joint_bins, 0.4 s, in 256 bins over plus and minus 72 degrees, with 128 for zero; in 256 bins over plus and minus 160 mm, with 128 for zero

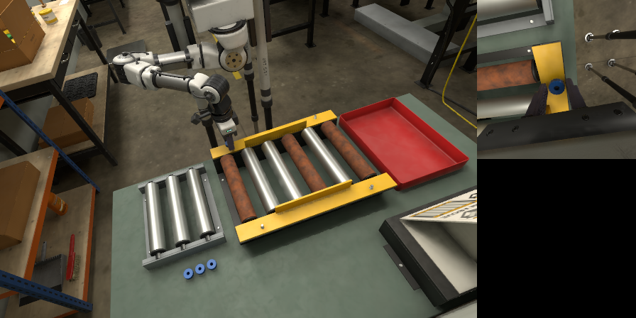R joints 97 96 -82 145 100 -89 -46, 497 -113 116, 0 0 -100, -100 -8 0, 35. Torso joints 614. Base. Camera 1137 -170 768, -65 8 -76, 28 95 -15

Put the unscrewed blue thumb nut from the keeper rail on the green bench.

128 136 126 128 131 135 218 82 128 128 128 128
